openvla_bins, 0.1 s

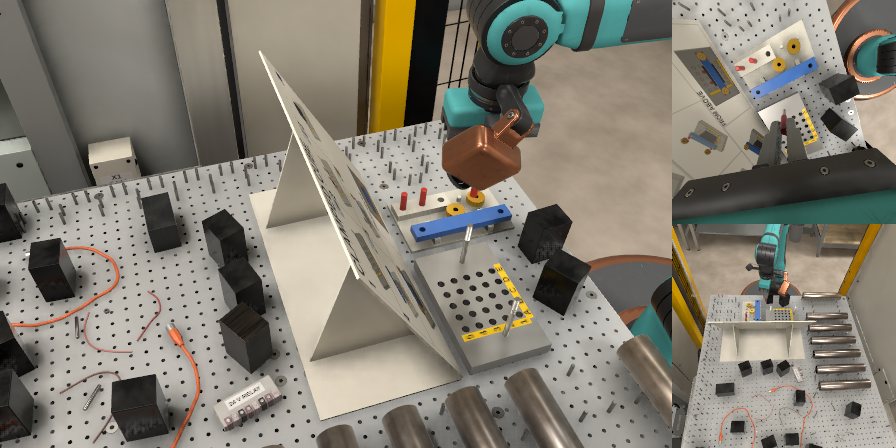R 189 -69 833, 0 69 73, 100 -5 5, 9. Base. Camera 726, 0 -69 -72

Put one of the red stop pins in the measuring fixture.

131 142 118 128 127 127 0 128 128 128
